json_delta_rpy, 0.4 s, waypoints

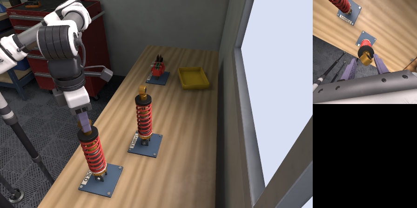R 609 -242 286, 0 1 -100, 40 -92 -1, 50. Base. Camera 765 -669 678, 8 77 -63, 99 -11 0

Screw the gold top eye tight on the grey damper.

{"arm": {"position": {"x": 2.0, "y": -3.3, "z": -10.9}, "rotation": {"roll": -0.1, "pitch": 0.1, "yaw": -0.2}}, "base": {"forward": 0.1, "left": 0.2, "turn_left": 0.0}}
